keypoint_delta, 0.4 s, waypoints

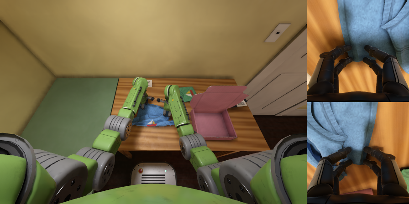R 110 782 412, 0 100 1, 31 -1 95, 28, tips 19 -22 146, 18 22 147, -18 22 146, -18 -23 146. L -80 782 473, 0 100 1, -31 1 -95, 29, tips 18 22 146, 18 -23 146, -18 -21 146, -18 22 146. Base. Head 0 57. Camera 798, 0 84 54, 100 0 0

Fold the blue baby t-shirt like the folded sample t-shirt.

R500502500504499511496500486t500506500i500492500m500494500r500506500 L500501500503501510496501488t500494500i500506500m500506500r500493500 B500500500 E500500
